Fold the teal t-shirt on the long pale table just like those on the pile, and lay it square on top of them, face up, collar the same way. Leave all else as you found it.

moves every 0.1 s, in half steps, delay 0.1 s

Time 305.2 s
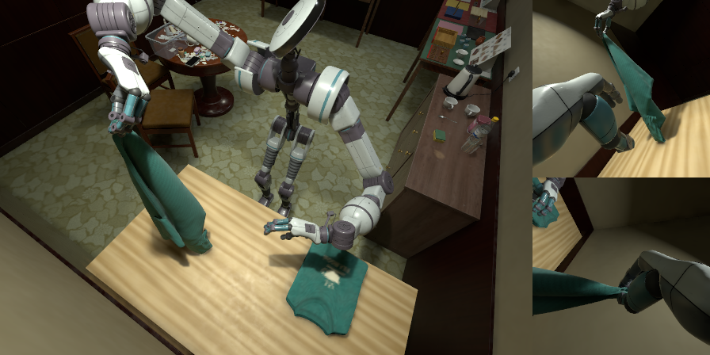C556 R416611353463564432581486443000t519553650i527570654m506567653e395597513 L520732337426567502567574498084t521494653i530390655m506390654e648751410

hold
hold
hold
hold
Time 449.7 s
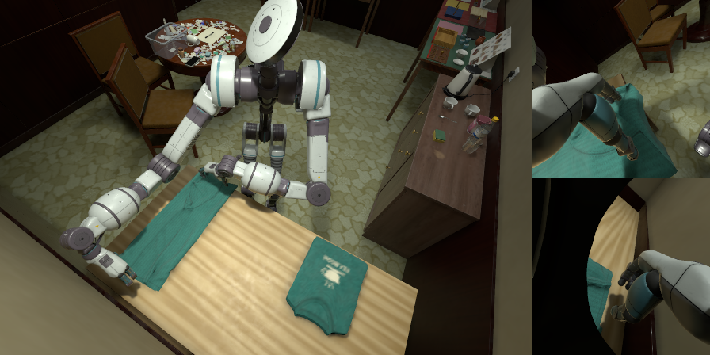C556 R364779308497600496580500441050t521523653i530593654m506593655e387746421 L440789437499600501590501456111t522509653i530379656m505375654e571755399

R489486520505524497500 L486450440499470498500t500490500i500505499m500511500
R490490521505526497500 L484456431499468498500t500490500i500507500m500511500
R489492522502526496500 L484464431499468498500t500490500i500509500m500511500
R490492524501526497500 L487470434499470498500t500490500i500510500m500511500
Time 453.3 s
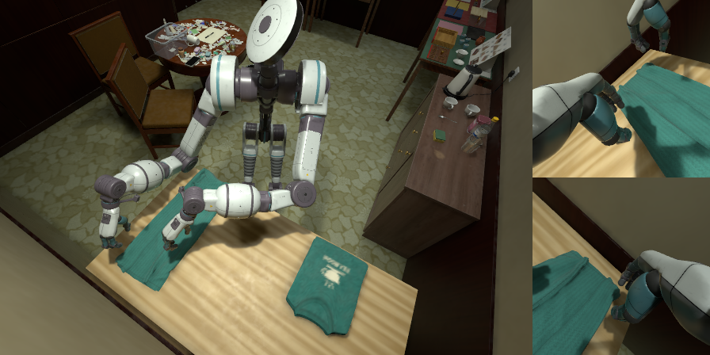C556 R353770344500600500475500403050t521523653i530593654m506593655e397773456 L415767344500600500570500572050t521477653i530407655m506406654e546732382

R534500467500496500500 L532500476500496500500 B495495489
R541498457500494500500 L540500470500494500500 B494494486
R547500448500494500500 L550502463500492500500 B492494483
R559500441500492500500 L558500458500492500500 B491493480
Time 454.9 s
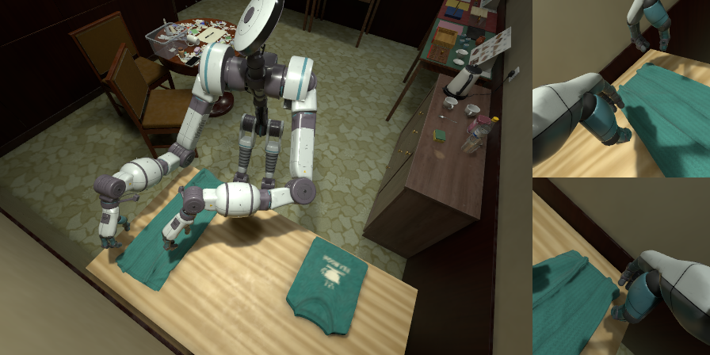C556 R353770344500600500475500403050t521523653i530593654m506593655e394768460 L415767344500600500569500572050t521477653i530407655m506406654e546731384

R511498485498498501500 L513500491500498500500 B498498495
L504500495
R500502500
hold
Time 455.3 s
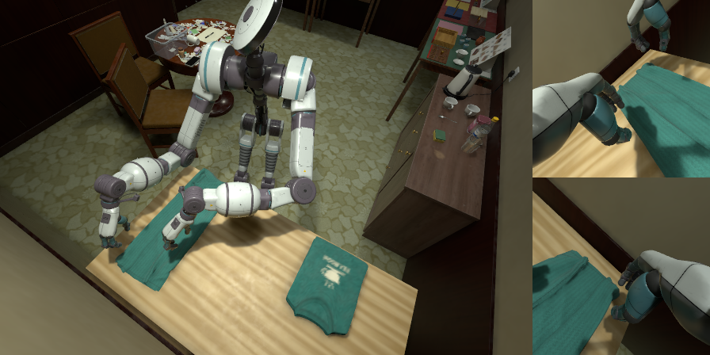C556 R353770344500600500475500403050t521523653i530593654m506593655e395768461 L415768344500600500570500572050t521477653i530407655m506406654e546731385

hold
hold
hold
L500500500
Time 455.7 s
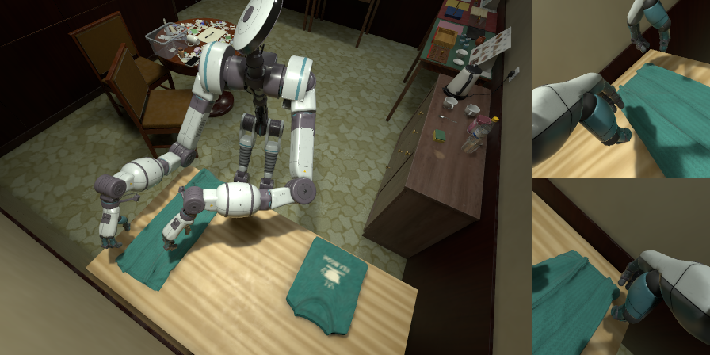C556 R353770344500600500475500403050t521523653i530593654m506593655e395768461 L415767344500600500570500572050t521477653i530407655m506406654e546731385

L505500497 B499499499
L513500491500498500500 B498499496
L523500484500496500500 B497498493
L530500480500496500500 B496496490
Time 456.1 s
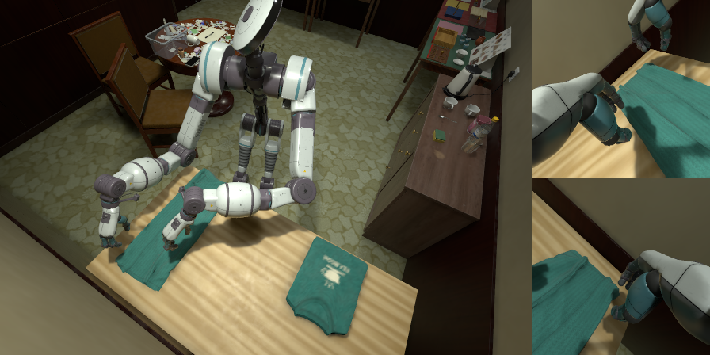C556 R352770344500600500475500403050t521523653i530593654m506593655e394768462 L415768344500600500570500572050t521477653i530407655m506406654e546731385

L537498472500496500500 B495495487
L544500468500494500500 B493494484
L552500462500492500500 B492493482
L560500459500492500500e545492498 B491492480
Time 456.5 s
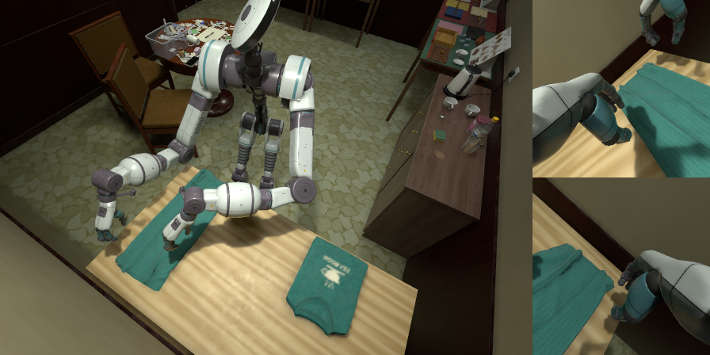C556 R345770352500600500471500404050t521523653i530593654m506593655e391768468 L415767343500600500570500572050t521477653i530407655m506406654e546731386

L563498454500492500500e551488497 B491492479
L567498452500490500500 B490492477
L572502449500490500500 B490491476
L573500448500490500500 B489491475
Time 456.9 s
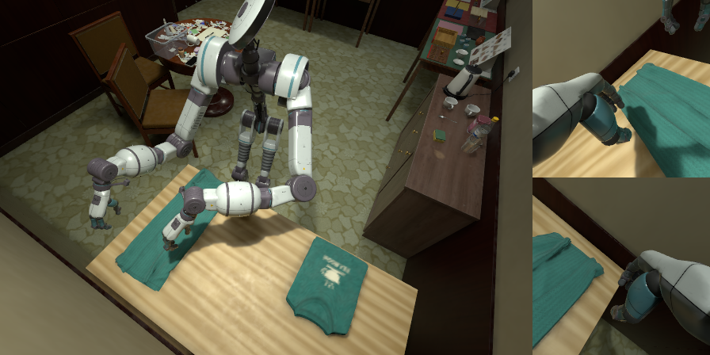C556 R334770366500600500466500406050t521523653i530593654m506593655e387768478 L415767343500600500570500572050t521477653i530407655m506406654e546729387

L573498448500490500500 B489491475
L573500450500490500500e555488499 B489491475
L574500449499490498500 B490491475
L570500450499490498500 B490491476
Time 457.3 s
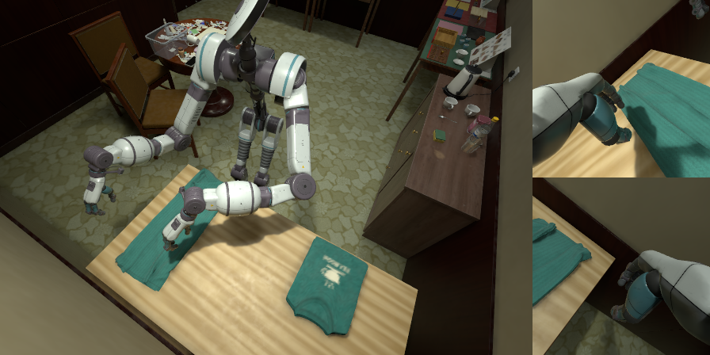C556 R322770383500600500459500409050t521523653i530593654m506593655e382768491 L415767343499600500569500572050t521477653i530407655m506406654e546728389

L565500453500490500500 B490491477
L560500457500492500500 B491492479
L556500462500492500500 B492493481
L550500466500494500500 B493494483
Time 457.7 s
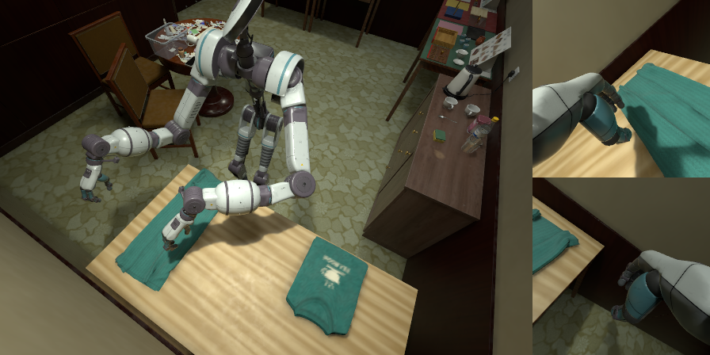C556 R311770399500600500454500411050t521523653i530593654m506593655e379768503 L415767344500600500569500572050t521477653i530407655m506406654e545727390

L544502468500494500500 B494495485
L532500473500496500500e525488498 B495496488
L524500481 B496496491
L515500487500498500500 B497497494
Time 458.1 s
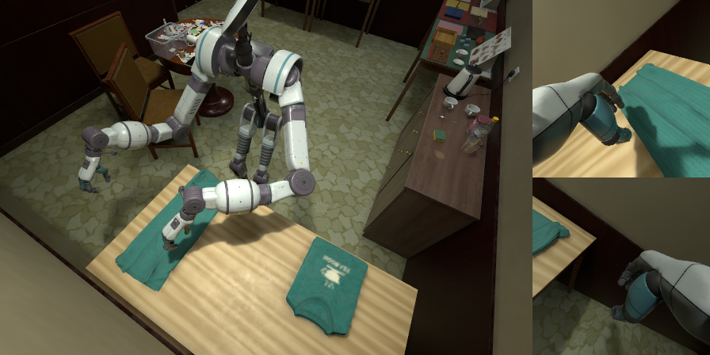C556 R305770410500600500450499413050t521523653i530593654m506593655e377768511 L414767344500600500570500572050t521477653i530407655m506406654e545726391

L508500494
hold
hold
hold
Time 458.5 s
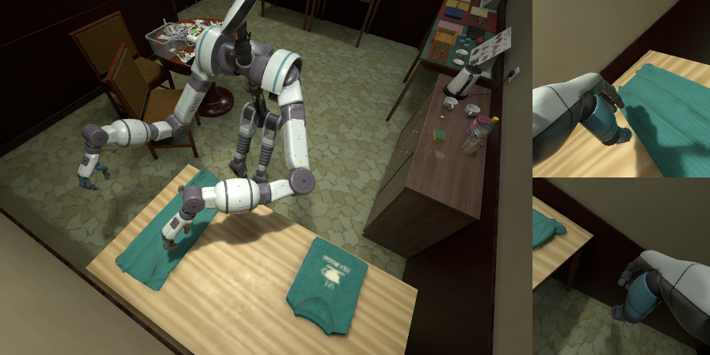C556 R303770413500600500449499414050t521523653i530593654m506593655e376768513 L414767344500600500570500572050t521477653i530407655m506406654e545725392

hold
hold
hold
R502500499
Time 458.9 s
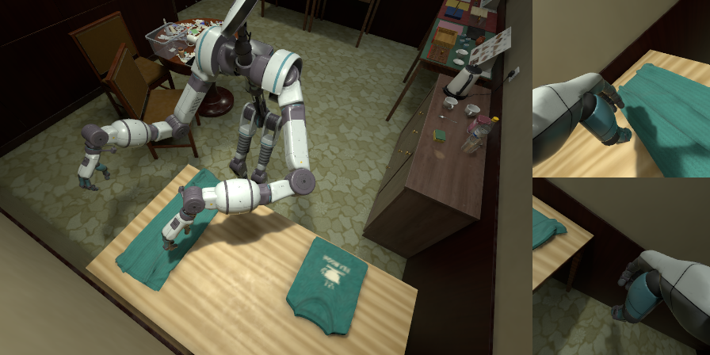C556 R304770413499600500449500414050t521523653i530593654m506593655e376768513 L414768344500600500570500572050t521477653i530407655m506406654e545725392

R504500495498496501500
R508498487497492502500
R513498479495488503500
R519496470495484503500
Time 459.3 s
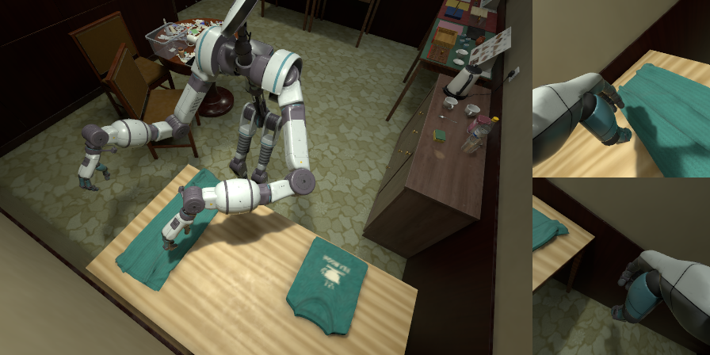C556 R304770412499600499451498413050t521523653i530593654m506593655e377768513 L414768344500600500570500572050t521477653i530407655m506406654e545725392

R524494464493480505500
R530492455490474507500e496498501
R537492451487470509500e495500503
R541490446485468510500e497500502
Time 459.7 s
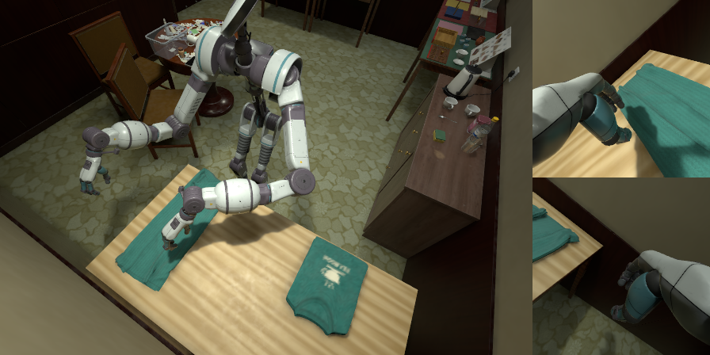C556 R308769406496600495461494408050t521523653i530593654m506593655e377768512 L414767344500600500570500572050t521477653i530407655m506406654e545725392

R549486440482466510500e501498497
R555482436479462512500e501498497
R562480431476460511500e501498497
R568478429473460514500e501500497
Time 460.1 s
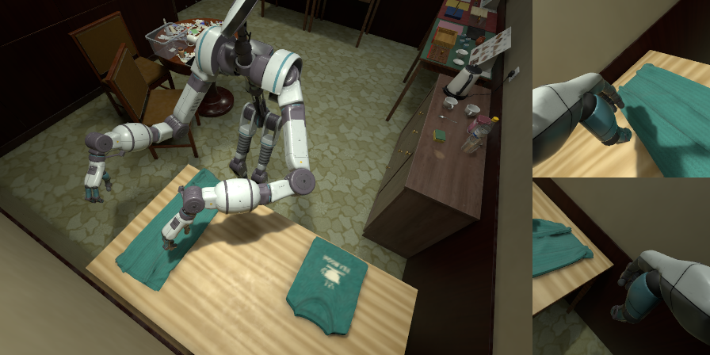C556 R318766392491598481487480403050t521523653i530593654m506593655e376768512 L414767344500600500570500572050t521477653i530407655m506406654e545725392

R573474426470460513500e501498497
R579472427469458514500e501500497
R583468429466460514500e499498496
R585464430461462514500e501500497
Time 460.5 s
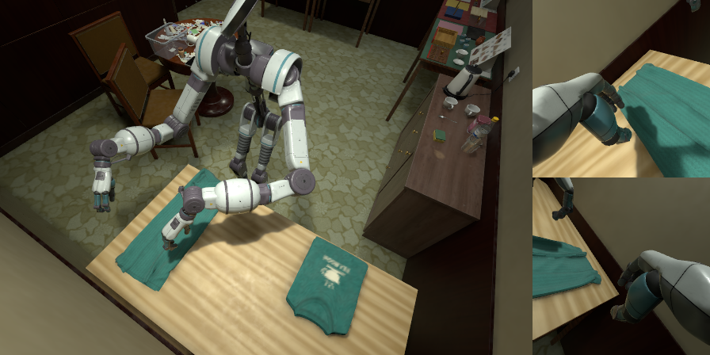C556 R332760377490591461516463409050t521523653i530593654m506593655e376767511 L414767344500600500570500572050t521477653i530407655m506406654e545725392

R586458431459466514500e501498497
R587458436457468512500e501498497
R586456441456472510500e502500496
R581456445455478509500e502500496
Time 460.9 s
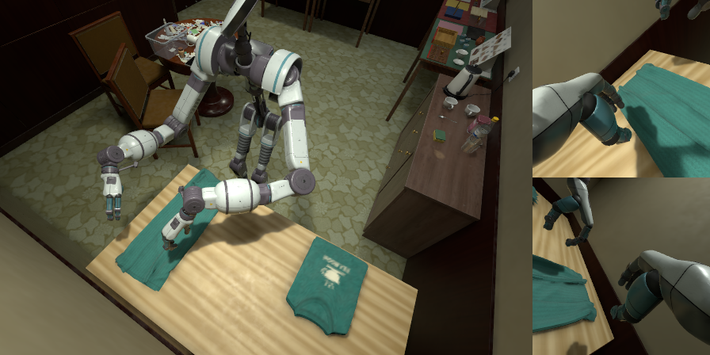C556 R349752362493577436541444428050t521523653i530593654m506593655e376767510 L414767344500600500570500572050t521477653i530407655m506406654e545725392

R576458448457484508500e501500497
R569458453457490505500e499498496
R561460458458494502500e499498496
R551460461461500500500e498496494
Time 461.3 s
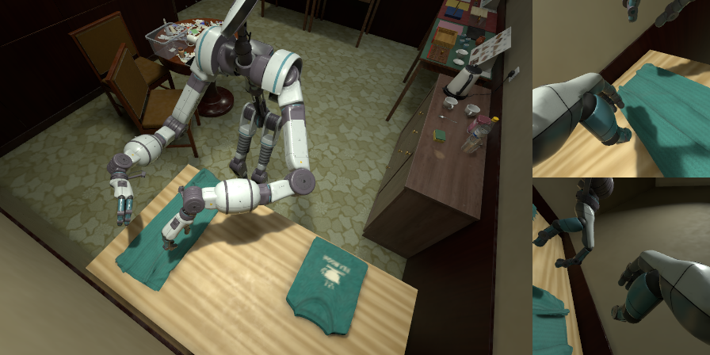C556 R363743352497558419551431449050t521523653i530593654m506593655e376766509 L414767344500600500570500572050t521477653i530407655m506406654e545725392

R537460462466506496500e495494493
R525458466472512490500e492490491
R513458469477516484500e487488492
R501458473484518480500e484484491
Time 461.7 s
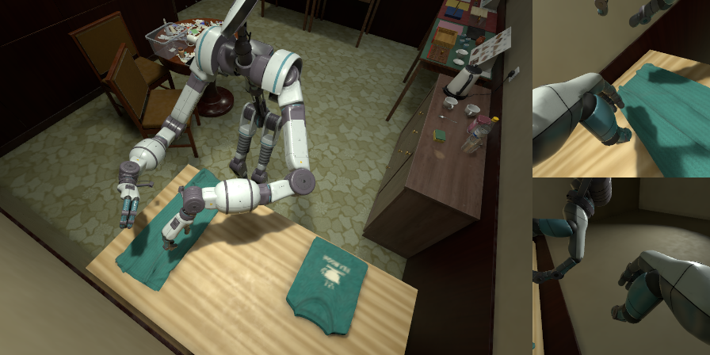C556 R373733343495535406548419467050t521523653i530593654m506593655e374764508 L414768344500600500570500572050t521477653i530407655m506406654e545725392

R491460477490520475500e480480489
R483462478496520469500e475474488
R479470480501520466500e470470489
R474480484507520464500e467466491
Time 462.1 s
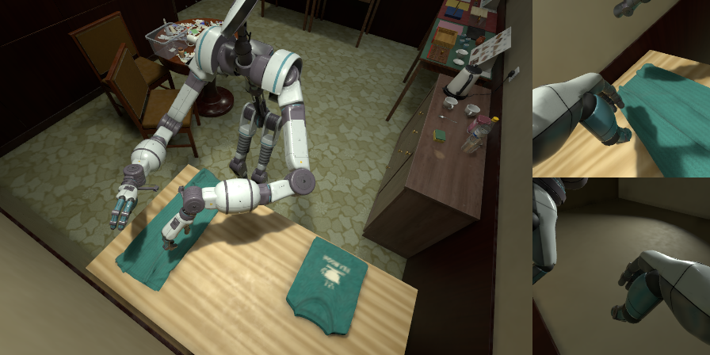C556 R371725337488529405529410468050t521523653i530593654m506593655e369760506 L414767344500600500570500572050t521477653i530407655m506406654e545725392

R474490486512520465500e466464492
R475504488517518464500e463462491
R476520492522518465500e464462493
R479534497528518466500e463460496
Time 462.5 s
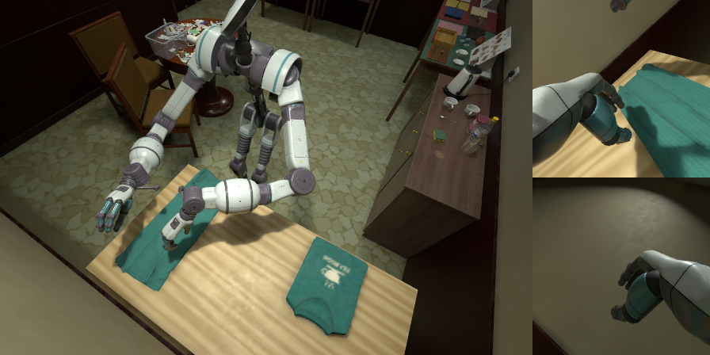C556 R366723334485540410502409459050t521523653i530593654m506593655e362753504 L414768344500600500570500572050t521477653i530407655m506406654e545725392

R481542504530518470500
R485556510535518474500
R486562515537516477500
R484562518540514480500
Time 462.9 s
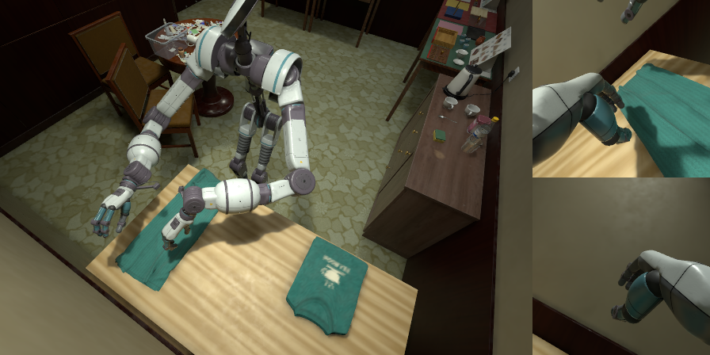C556 R362733335486561422477421443050t521523653i530593654m506593655e356746503 L414768344500600500570500572050t521477653i530407655m506406654e545725392

R486566522542510483500
R482562524541508486500
R484556526542506491500e482468488
R485552527542504493500e488474486
